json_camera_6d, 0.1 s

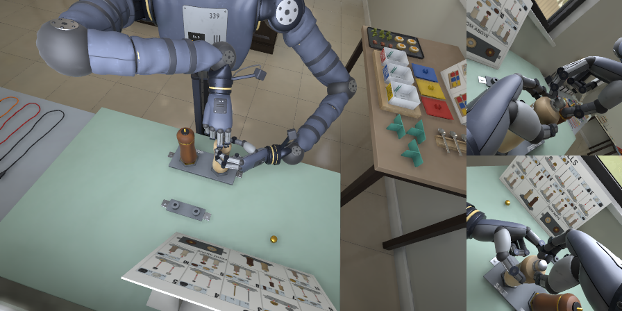R -31 -49 665, -9 55 83, 1 84 -55, 23, tips 15 28 124, 24 66 125, 6 66 125, -10 41 61, -22 40 55. L -30 -28 692, -87 -45 21, 49 -70 52, 46, tips 15 -15 124, 24 -76 125, 7 -77 125, -10 -43 56, -22 -42 51. Base. Camera 711, 9 -55 -83
{"right": {"position": [-0.031, -0.049, 0.665], "rotation": [0.996, 0.042, 0.083, 0.010, 0.835, -0.549], "gripper": 0.023, "thumb": [0.015, 0.028, 0.124], "index": [0.024, 0.066, 0.125], "middle": [0.006, 0.066, 0.125], "ring": [-0.010, 0.041, 0.061], "little": [-0.022, 0.040, 0.055]}, "left": {"position": [-0.030, -0.028, 0.692], "rotation": [0.085, -0.553, -0.829, 0.487, -0.703, 0.518], "gripper": 0.046, "thumb": [0.015, -0.015, 0.124], "index": [0.024, -0.076, 0.125], "middle": [0.007, -0.077, 0.125], "ring": [-0.010, -0.043, 0.056], "little": [-0.022, -0.042, 0.051]}, "base": [0.000, 0.000, 0.000]}

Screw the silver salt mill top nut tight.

{"right": {"position": [-0.030, -0.049, 0.664], "rotation": [0.873, -0.361, 0.327, 0.480, 0.755, -0.448], "gripper": 0.024, "thumb": [0.014, 0.028, 0.124], "index": [0.024, 0.066, 0.125], "middle": [0.006, 0.066, 0.126], "ring": [-0.010, 0.041, 0.063], "little": [-0.022, 0.040, 0.056]}, "left": {"position": [-0.029, -0.028, 0.692], "rotation": [0.083, -0.551, -0.830, 0.487, -0.704, 0.516], "gripper": 0.032, "thumb": [0.018, -0.047, 0.116], "index": [0.022, -0.061, 0.122], "middle": [0.006, -0.059, 0.118], "ring": [-0.011, -0.043, 0.055], "little": [-0.021, -0.042, 0.051]}, "base": [0.000, 0.000, 0.000]}
